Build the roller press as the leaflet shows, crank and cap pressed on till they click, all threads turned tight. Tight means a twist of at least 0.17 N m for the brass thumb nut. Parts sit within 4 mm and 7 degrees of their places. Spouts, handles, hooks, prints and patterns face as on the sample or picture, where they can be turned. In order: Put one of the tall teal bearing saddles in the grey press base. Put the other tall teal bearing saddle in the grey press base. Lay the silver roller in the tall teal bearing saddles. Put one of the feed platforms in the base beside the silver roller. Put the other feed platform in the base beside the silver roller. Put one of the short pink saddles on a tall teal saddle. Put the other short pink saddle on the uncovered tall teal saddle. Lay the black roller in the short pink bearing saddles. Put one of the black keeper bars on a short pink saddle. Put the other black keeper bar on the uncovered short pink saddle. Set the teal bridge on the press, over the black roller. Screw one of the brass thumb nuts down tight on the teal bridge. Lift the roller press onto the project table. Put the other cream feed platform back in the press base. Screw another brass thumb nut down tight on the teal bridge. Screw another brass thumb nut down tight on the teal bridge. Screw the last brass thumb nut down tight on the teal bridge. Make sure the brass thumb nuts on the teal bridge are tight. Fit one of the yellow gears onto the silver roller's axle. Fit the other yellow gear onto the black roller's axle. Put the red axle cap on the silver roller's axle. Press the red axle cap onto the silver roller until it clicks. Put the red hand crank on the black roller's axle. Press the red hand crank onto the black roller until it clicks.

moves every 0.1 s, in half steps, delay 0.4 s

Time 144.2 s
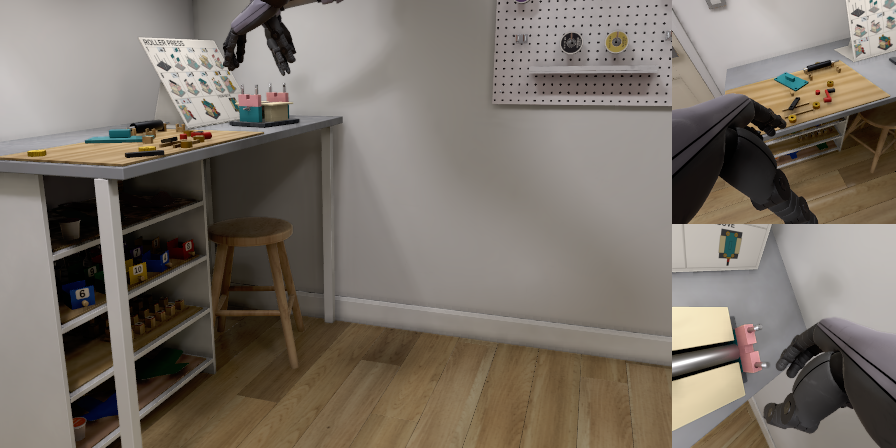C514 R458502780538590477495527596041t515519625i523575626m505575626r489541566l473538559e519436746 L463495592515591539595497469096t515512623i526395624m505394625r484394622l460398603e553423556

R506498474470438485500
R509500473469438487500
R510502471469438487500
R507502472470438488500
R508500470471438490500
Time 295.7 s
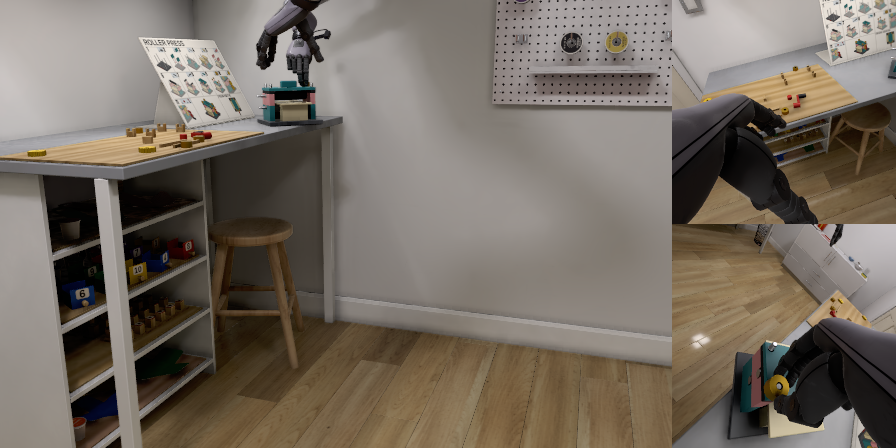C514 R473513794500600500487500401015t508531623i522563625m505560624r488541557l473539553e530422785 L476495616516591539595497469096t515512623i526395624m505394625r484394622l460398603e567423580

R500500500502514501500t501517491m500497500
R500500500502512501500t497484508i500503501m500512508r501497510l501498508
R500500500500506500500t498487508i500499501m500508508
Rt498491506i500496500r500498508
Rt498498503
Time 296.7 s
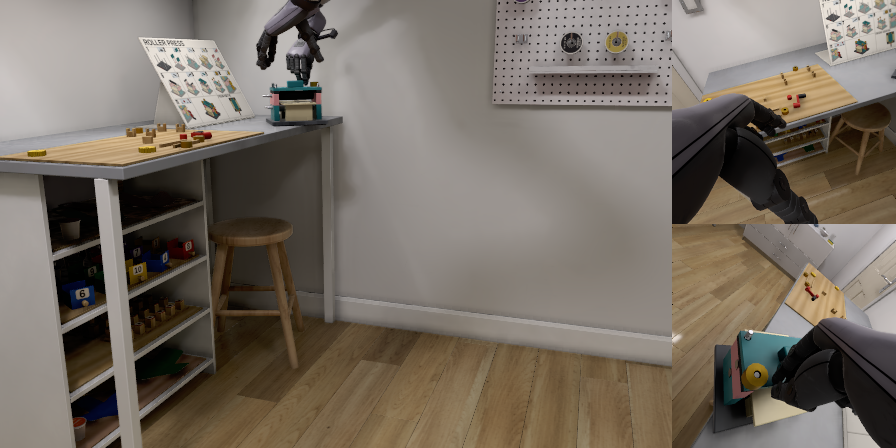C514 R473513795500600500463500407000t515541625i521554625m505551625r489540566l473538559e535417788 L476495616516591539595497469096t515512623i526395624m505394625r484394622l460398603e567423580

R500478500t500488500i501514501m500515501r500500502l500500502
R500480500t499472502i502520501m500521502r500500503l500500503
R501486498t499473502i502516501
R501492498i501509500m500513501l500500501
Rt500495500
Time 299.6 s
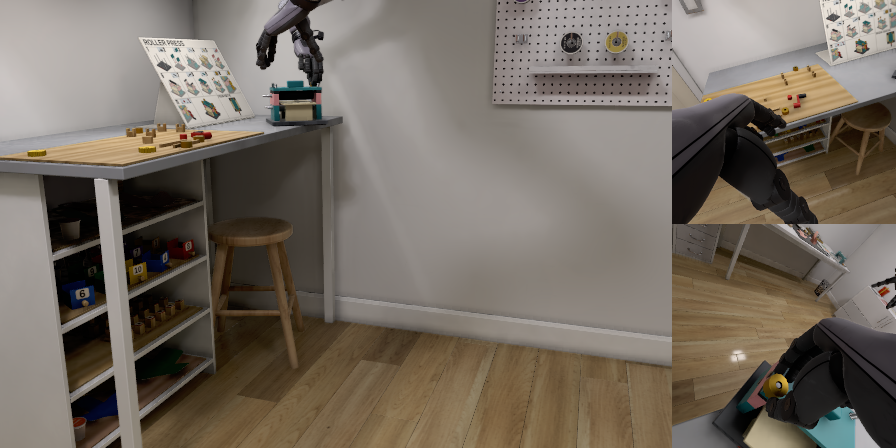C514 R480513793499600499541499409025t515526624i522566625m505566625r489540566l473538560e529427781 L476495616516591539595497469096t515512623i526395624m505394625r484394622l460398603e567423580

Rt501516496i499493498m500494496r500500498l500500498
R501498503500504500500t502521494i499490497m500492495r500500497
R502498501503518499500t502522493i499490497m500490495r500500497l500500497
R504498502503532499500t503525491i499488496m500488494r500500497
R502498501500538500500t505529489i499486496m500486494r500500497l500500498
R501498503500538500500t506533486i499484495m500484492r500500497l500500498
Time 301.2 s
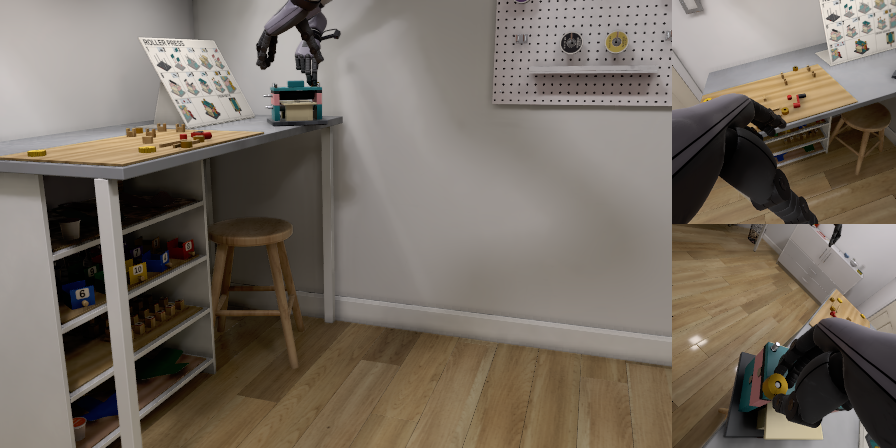C514 R480513793501600500482500402014t510532623i522564625m505558624r488542557l473539552e537416788 L476495616516591539595497469096t515512623i526395624m505394625r484394622l460398603e567423580

R500500500499510502500t497483508i500504502m500512508r500497510l501498509
R500500500500506500500t498487508i500501502m500508508
Rt498489507i500498501
Rt498496503i500496500
Rt499501501i499494500
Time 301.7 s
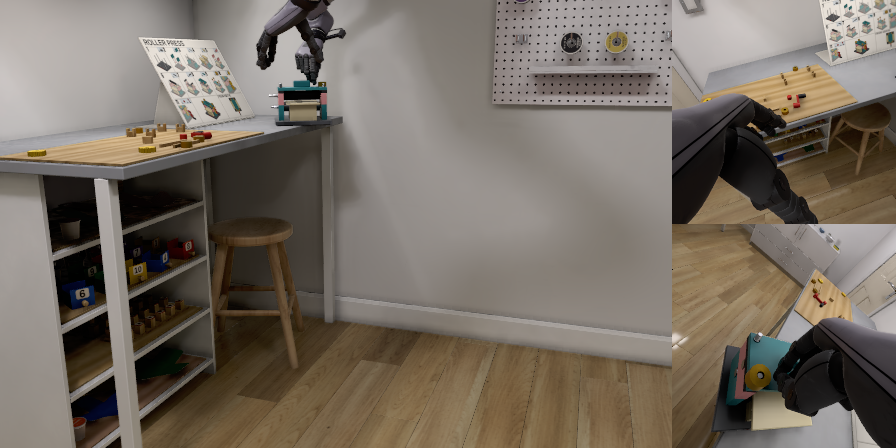C514 R480513793500600500465500406000t517553616i521558624m505542617r488543556l472540551e539411790 L476495616516591539595497469096t515512623i526395624m505394625r484394622l460398603e567423580

R500496500i500495500
R500490500i499495500
R500484500t500500499i500498500m500501500
R500478500t500492500i501507500m500509500
R498478499t500483500i501514500m500518500
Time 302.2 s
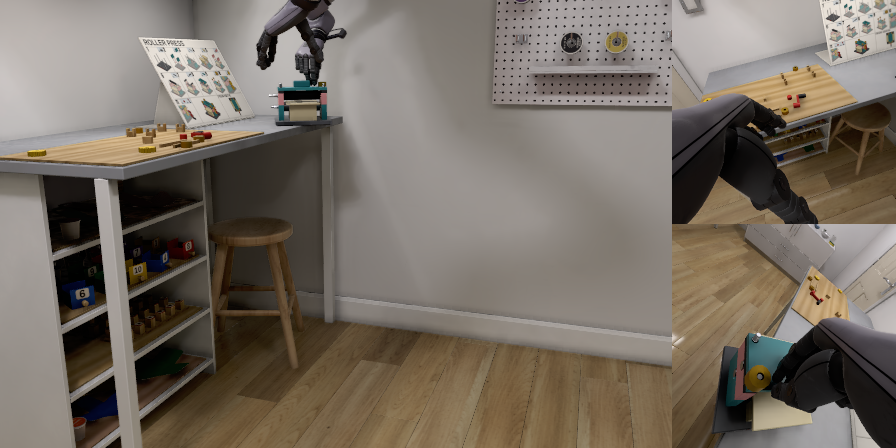C514 R480513793500600500463500407000t515542624i521556625m505550625r489540566l473537560e540411790 L476495616516591539595497469096t515512623i526395624m505394625r484394622l460398603e567423580

R500480500t500480500i501514499m500520500
R501486498i501514500m500514500
hold
hold
hold
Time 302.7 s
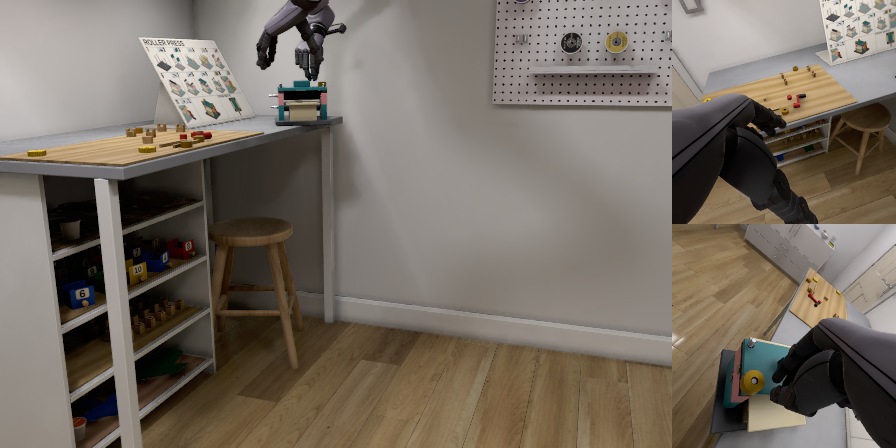C514 R480508793500600500463500407010t515534625i522560626m505559625r489540566l473537560e539405794 L476495617516591539595497469096t515512623i526395624m505394625r484394622l460398603e567423580

hold
hold
R523500494
R544500488
R538504492
R513510495499500502500
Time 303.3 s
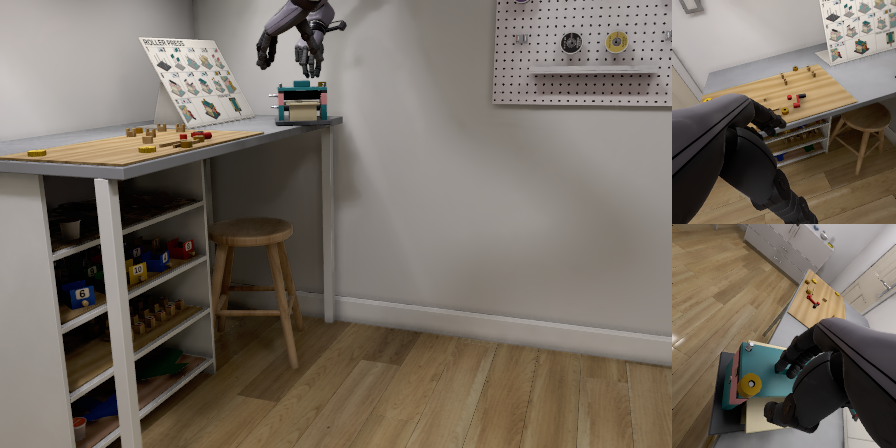C514 R480507793500600500463500407038t515520624i523573626m505573625r489540566l473537560e539402795 L476495616516591539595497469096t515512623i526395624m505394625r484394622l460398603e567423580

R501516498
R500520500500494500500
R500516500500456500500
R498512499500414500500t500503500i500496500m500498500
R497512501503394499500t500506500i499493500m500495500
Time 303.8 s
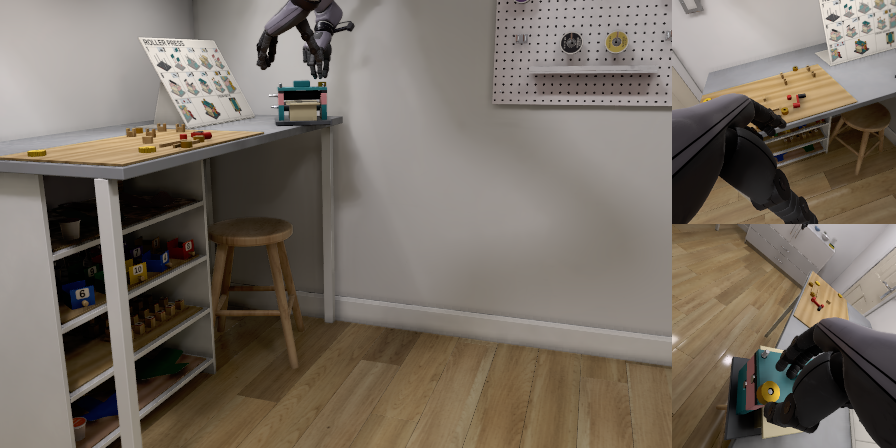C514 R486508791500600500462500407038t515520624i523573626m505573625r489540566l473537560e540397796 L476495616516591539595497469096t515512623i526395624m505394625r484394622l460398603e567423580

R499512502503398499500i499493500m500495500
R500508500501434498500t500505500i499493499m500495500
R500502500501476498500t500504500i499493499m500495500
Rt500499500i499494500m500495500
Ri500499500m500494500
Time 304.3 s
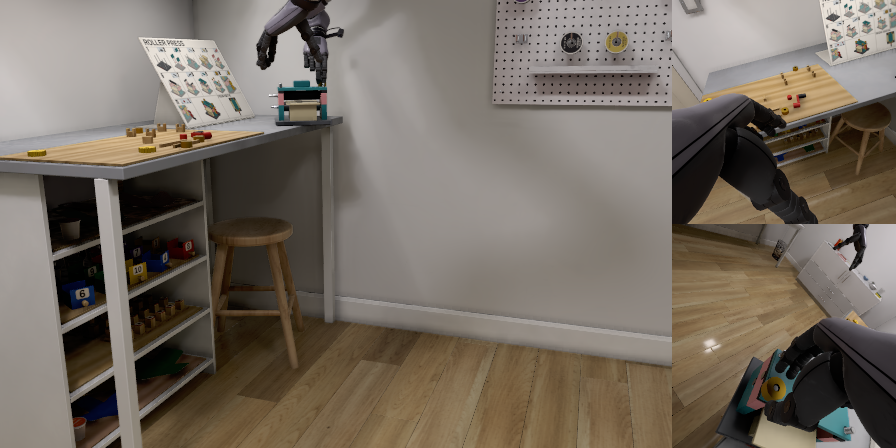C514 R486512791499600500512500401033t515523624i523570626m505571626r489540566l473537560e538415788 L476495616516591539595497469096t515512623i526395624m505394625r484394622l460398603e567423580

Rm500494500
Rm500494500
Rt500507499i499494499m500497499
Rt502522494i499487496m500490495r500501498l500500498
R499500502500502500500t504534487i498480493m500484491r500500497
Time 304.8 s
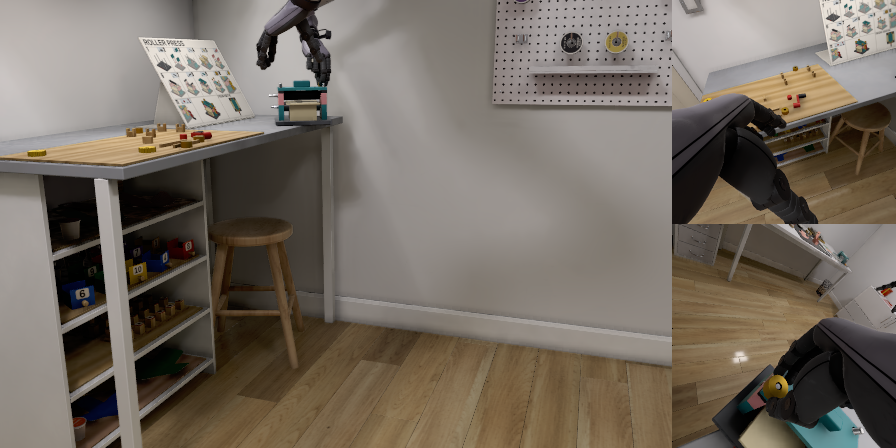C514 R486513791500600500540500409023t515525624i522564626m505563626r489540566l473537560e535423783 L476495616516591539595497469096t515512623i526395624m505394625r484394622l460398603e567423580

R500500504500514500500t505539482i498477490m500481489r500500497l500500497
R500500504501528498500t504531487i498481492m500485492r500500497
R500500504501536498500t505528489i499482493m500487493r500500497l500500498
R500500504500538500500t507532486i498480492m500484491r500500497l500500498
R501500503500538500500t509535484i498478491m500482490r500501497l500500498
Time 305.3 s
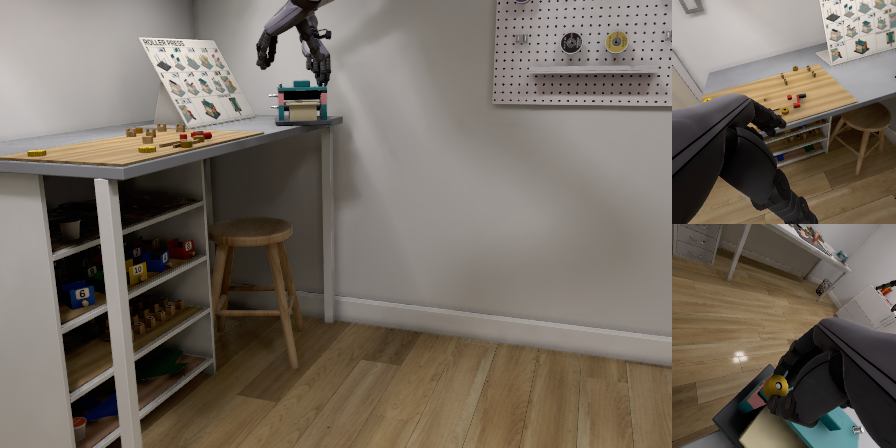C514 R486513791500600500539500408017t514529624i522563626m505559625r489540564l473538558e535423783 L476495616516591539595497469096t515512623i526395624m505394625r484394622l460398603e567423580

R499500502502536501500t511537483i498477491m500480489r500501497l500500498
R498500504502530501500t513536483l500501498
R498500504500522500500t515537483i498478491r500501498l500501498
R499500502500492500500
R507500499t513536482i498470487m500492497r500501499l500501498
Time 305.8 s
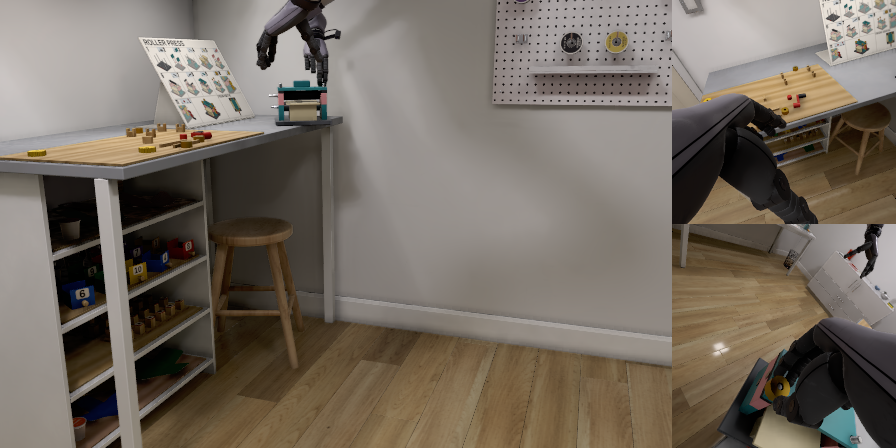C514 R487513791501600500508500400016t508530623i522562625m505560625r488541559l473538555e538417787 L476495616516591539595497469096t515512623i526395624m505394625r484394622l460398603e567423580

R507500499t503523488i498481492m500493498r500501499
Rt502518490i498482492m500496500l500501499
Rt502519490i498480492m500495499l500501499
Rt503519489i498478491m500495498
R498496499t498487507i500500501m500510508r500497511l501498509
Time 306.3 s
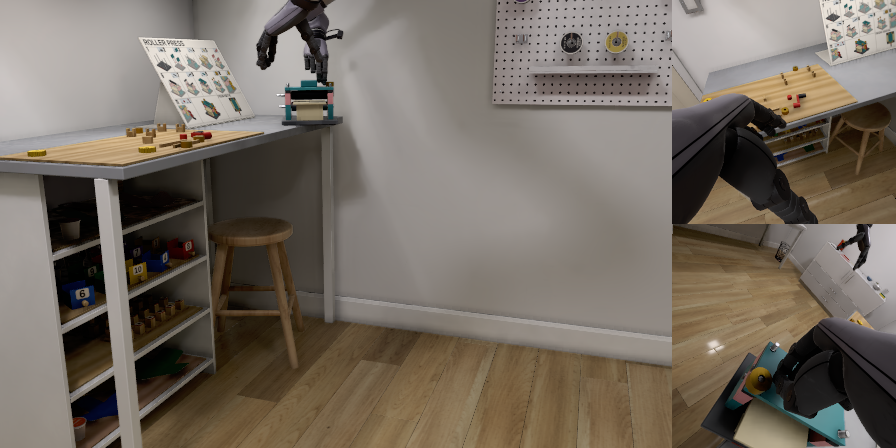C514 R487513791501600500504500400000t518550617i521554624m505543617r488542556l473539552e539416788 L476495616516591539595497469096t515512623i526395624m505394625r484394622l460398603e567423580

R496488498t498490506i500498501m500510508
R497482501t498484505i500504501m500518507r500499506l500499505
R497478501t498484502i501509501m500521504r500500502l500500502
R500478500t498483501i501510499m500518502
R501480498t500487500i501510499m500513500r500500501
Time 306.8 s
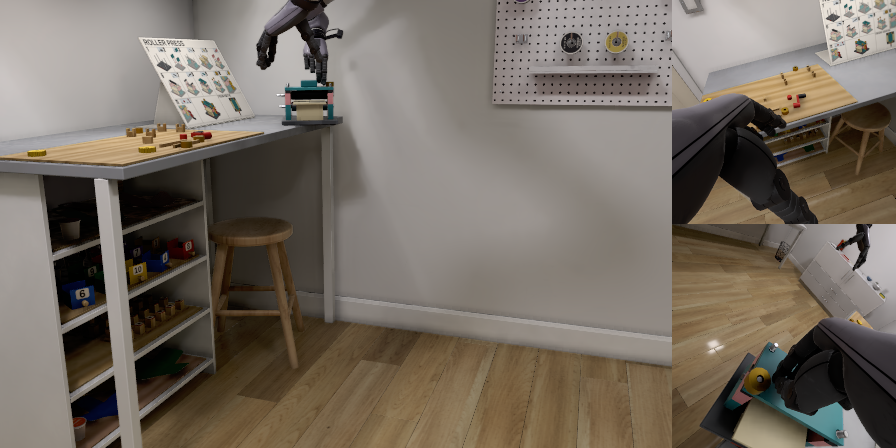C514 R486512791501600500504500400000t517548620i521556626m505542620r489540562l473538556e539415788 L476495616516591539595497469096t515512623i526395624m505394625r484394622l460398603e567423580

R501488498t500489500i501510499m500510500
R500494500t500492501m500507500
hold
hold
hold
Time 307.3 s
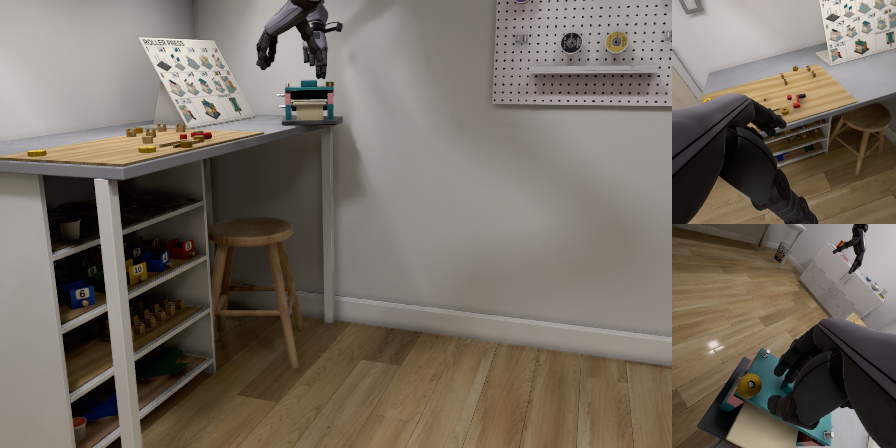C514 R486507791501600500504500400027t515526624i522568626m505568625r489540566l473538560e539408792 L476495616516591539595497469096t515512623i526395624m505394625r484394622l460398603e567423580

hold
R525500508499500502500
R546502511
R539506511
R513510502
R500516500
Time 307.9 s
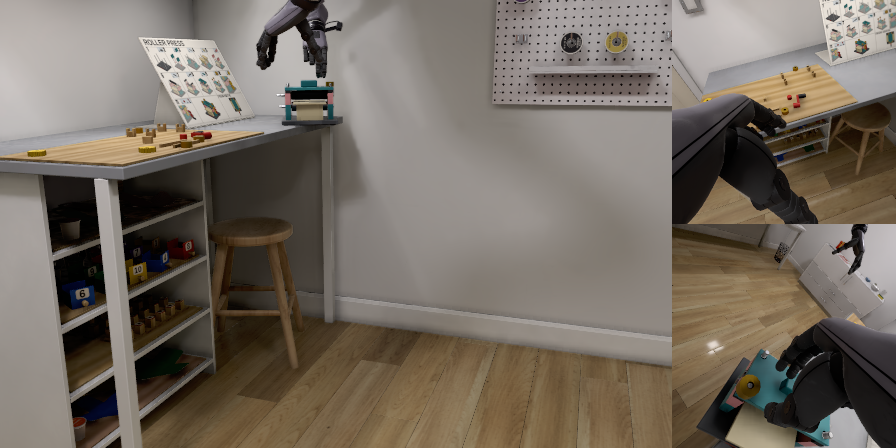C514 R486507791500600500504500400039t514520625i523573626m505573626r489540566l473538560e539407793 L476495616516591539595497469096t515512623i526395624m505394625r484394622l460398603e567423580

R499520502500492500500t500504500i500496500m500498500
R500524500502458501500t500507500i499493500m500495500
R499522497502428501500i499493500m500495500
R496514498501444498500t500506500i499493500m500495500
R498504499501476498500t500505500i499493500m500495500
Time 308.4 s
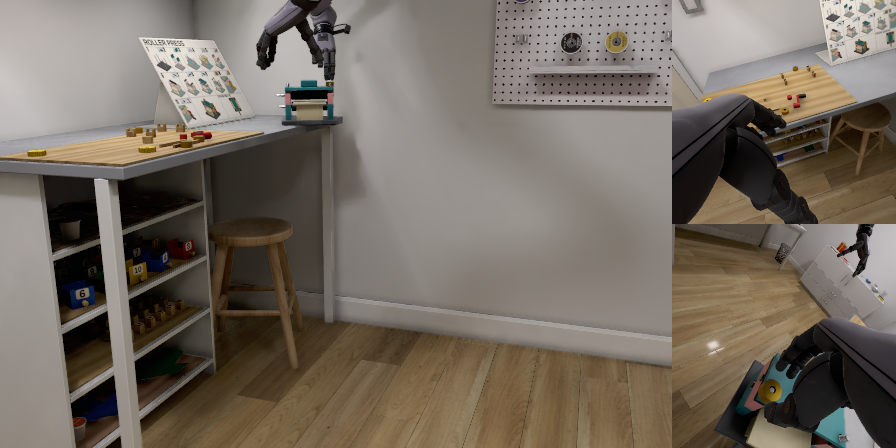C514 R493509793500600500505500400038t515520625i523573626m505573626r489540566l473538560e540404793 L476495617516591539595497469096t515512623i526395624m505394625r484394622l460398603e567423580

R501500503t501500500m500494500
Ri500498499m500494500
Rm500494500
Rt500502500i500496499m500499500
Rt501516496i499488497m500493497r500500499l500500499
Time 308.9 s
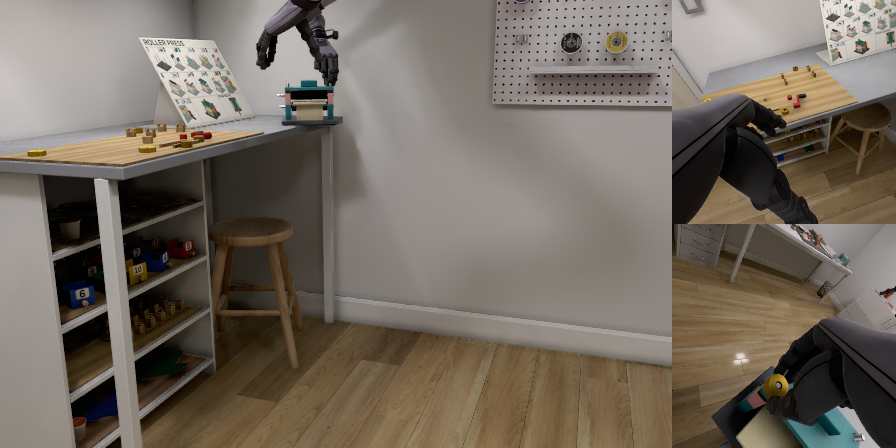C514 R492513792499600500541500409022t514527625i522565627m505565626r489540566l473538560e538419785 L476495616516591539595497469096t515512623i526395624m505394625r484394622l460398603e567423580

Rt503530489i498481494m500487493r500500497l500500497
R501498503500502500500t505540481i498475490m500481489
R501498503500516500500i498474490r500500497l500500497
R503498504501530498500t505537483i498475490m500483491r500500497l500500498
R503496504503536499500t507537483i498475490m500482491r500500497l500500498
R501498503502536501500t509539481i498474489m500481490r500500497l500500498
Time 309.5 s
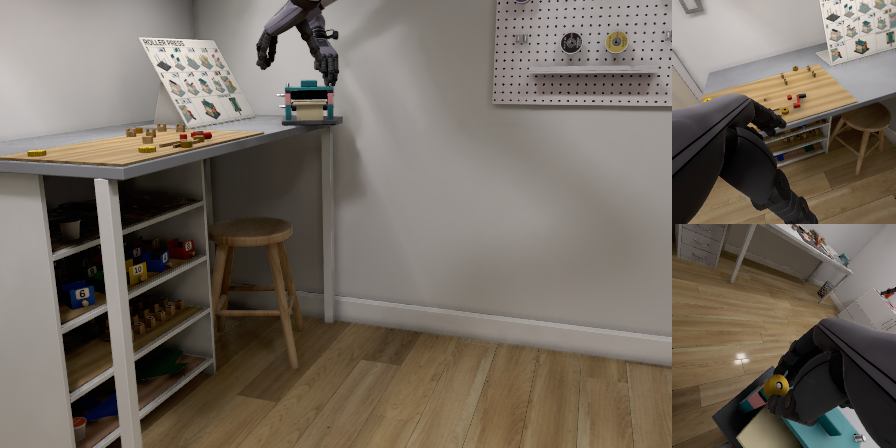C514 R492513792500600500541500409018t515529624i522564626m505560625r489540565l473538558e538419785 L476495616516591539595497469096t515512623i526395624m505394625r484394622l460398603e567423580

R501498503500538500500r500501497l500501498
R500498504500536500500t512540480r500501497l500501498
R498498504502528501500
R498498504502520501500t516540480r500501498l500501498
R498498504500516500500
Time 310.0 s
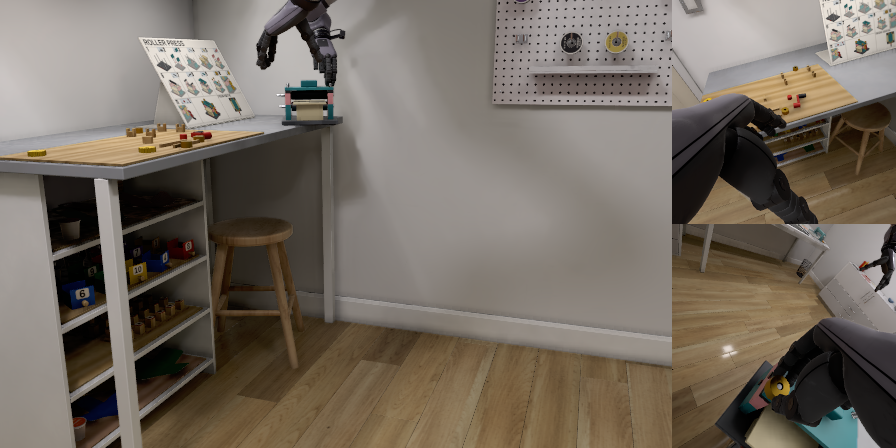C514 R493513792500600500518500402016t510530624i522562626m505560625r489540560l473538555e540414788 L476495616516591539595497469096t515512623i526395624m505394625r484394622l460398603e567423580

R499500502500496500500t518540480r500501499l500501499
hold
Rt513536482i498469487m500492496r500501500l500501499
Rt501519490i498479491m500497500
Rm500498501
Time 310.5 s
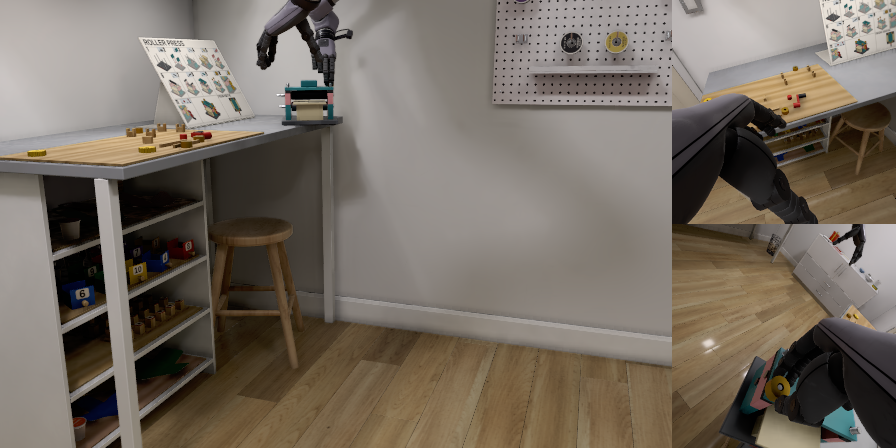C514 R493513792500600500496500400015t507530623i522562626m505560625r488542556l472539552e541409791 L476495616516591539595497469096t515512623i526395624m505394625r484394622l460398603e567423580

Rt502520488i498477490m500497500
Rt498486506i500499500m500512508r500498506l501498505
Rt498489506i500497501m500509508r500497510l501497509
R500494500t498491505i500496501m500509507
R498486499
